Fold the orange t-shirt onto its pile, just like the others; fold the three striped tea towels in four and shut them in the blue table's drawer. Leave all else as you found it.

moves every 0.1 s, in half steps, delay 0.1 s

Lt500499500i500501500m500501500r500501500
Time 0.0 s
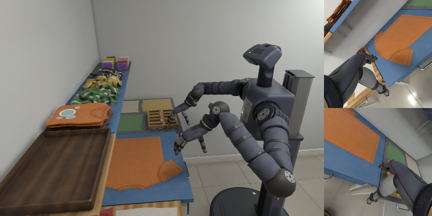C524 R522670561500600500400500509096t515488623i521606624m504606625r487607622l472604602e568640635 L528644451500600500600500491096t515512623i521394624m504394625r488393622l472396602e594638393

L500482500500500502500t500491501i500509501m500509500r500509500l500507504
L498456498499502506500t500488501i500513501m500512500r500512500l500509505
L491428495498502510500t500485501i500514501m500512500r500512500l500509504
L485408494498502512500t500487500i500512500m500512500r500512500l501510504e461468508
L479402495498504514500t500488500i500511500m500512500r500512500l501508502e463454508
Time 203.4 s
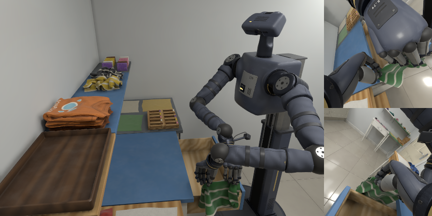C524 R576680443502598479506479402000t515544622i518558625m504554625r487550622l473551609e549636553 L546680440492598483518485403000t516458623i520444625m504446625r487450621l472449609e625620400

R496528549 L496528549
R495528547498500498500 L495528547496500501500e480520513
R497530545496500499500 L497530545
R497532543496500499500 L495530543496498499500
R497532543496500499500 L495530543494498499500
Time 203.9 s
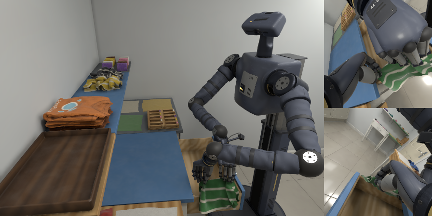C524 R575688456502597476506476403000t515544622i518558625m504554625r487550622l473551609e549642568 L545689453492598480518482403000t516458623i520444625m504446625r487450621l472449609e620627404

R495532543496500499500 L495530543494500501500
R497532543496500499500 L497532543496500501500
R496532541494500501500 L496532541496500499500
R496534541494500501500 L496532541494500499500
R496536541496500499500 L494534541494500501500
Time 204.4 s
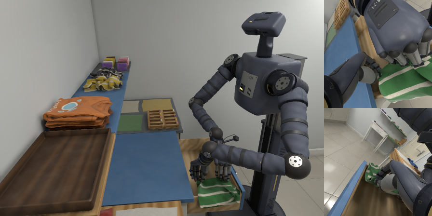C524 R574697467503596471506471405000t515544622i518558625m504554625r487550622l473551609e551647581 L544698464493597475519477405000t516458623i520444625m504446625r487450621l472449609e614635411

R496536539496500499500 L496536539496500501500
R496536539496500499500 L496536537496500501500
R496538537496500499500 L498538537494500501500
R495540535494500499500 L498538537494498499500
R497540535 L497538535496498499500
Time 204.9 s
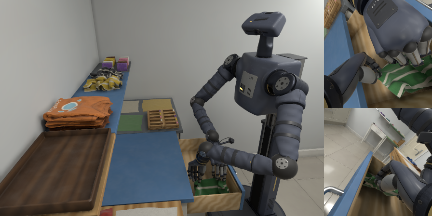C524 R573706477503594467506467406000t515544622i518558625m504554625r487550622l473551609e555649593 L543707474493595471519472406000t516458623i520444625m504446625r487450621l472449609e609642419

R497538531496500501500 L497536531496500501500
R498536525496502501500 L496534525496500501500
R499528518496502499500 L497528519496500501500
R500520514 L500520514
R499512508 L501512506
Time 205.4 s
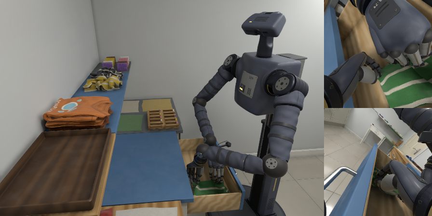C524 R572717486504593462505462407000t515544622i518558625m504554625r487550622l473551609e559651599 L542717483494594466519468407000t516458623i520444625m504446625r487450621l472449609e606648427

L500504502500500500500
hold
hold
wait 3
R500498498
hold
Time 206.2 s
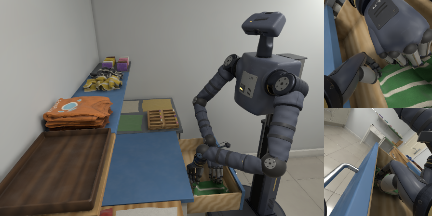C524 R572719487504593462505462408000t515544622i518558625m504554625r487550622l473551609e560651599 L542719484494594466519468407000t516458623i520444625m504446625r487450621l472449609e606648428

hold
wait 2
R500504502t503521490i502483494m501493497r500501500l499502500 L500504500t503477489i500516494m500507497r500499501l500498500
R500506502t502507497i502493497m500501499r500507500l499506500 L500506502t501491496i501506497m500500499r500493501l499494500
Rt500490501i502503499m500509500r501509500l499512500 Lt500508501i501495500m500492501r500486501l500488500
R500500502t499484502i501507499m500511500r500512500l500511500 L499500504t499514501i500491500m500490500r500489500l500487500
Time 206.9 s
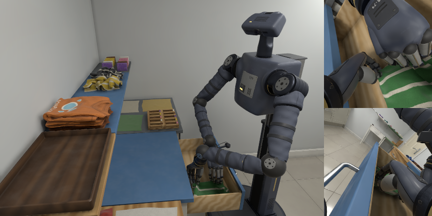C524 R572719487504593462505462408000t516544622i520558626m504555625r487554622l472555609e560651599 L542720484494594466519468407000t516458623i521444625m504444625r487446622l472445609e606648428

R497496517t499483502i501508500m500511500r500510500l500508500 L499496516t499516502i500490500m500490500r500492499
R493492531t499491502i501505501m500505501l501506500 L497492531t499509501i500494500m500495500r500496499l501494500
R493484544502500502500 L495484543504500499500i500499500m500499500r500497500
R494476550508500501500t500501500m500499500 L494474552508500501500
R495466545512500500500 L495466545510502502500t500499500
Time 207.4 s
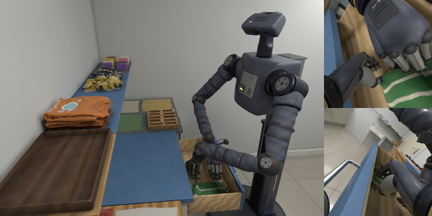C524 R571717494503593464505464407024t515527625i521566626m504566626r487566622l473567609e559649605 L541717492494594468519469407023t515473624i521434625m504434625r487435621l473432609e604650432

R496458537514498502500 L496458537514502502500
R497450531514498502500e465458522 L497450531516502501500
R498446527516500501500e466458515 L498446527516502501500
R498444525516500501500e469460511 L497444523514500502500
R497442523514500500500e471462509 L497442521512500500500
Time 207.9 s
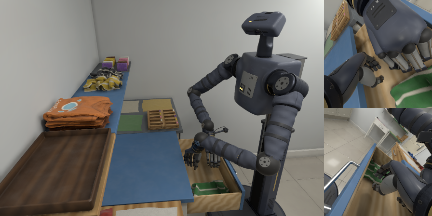C524 R570705504502597475506475403022t515529624i522565626m504565625r487566622l473568609e552639613 L540706501492598480518482403022t515472624i521435625m504435625r487434622l473432609e602649432

R497442519512500500500e473464506 L497442519512502500500
R499444516510500500500e474466504 L499444516510502500500
R500446512508500501500 L498446514508500501500
R500452510508500501500 L498452512508500501500
R499460508508500501500 L499462508508500501500
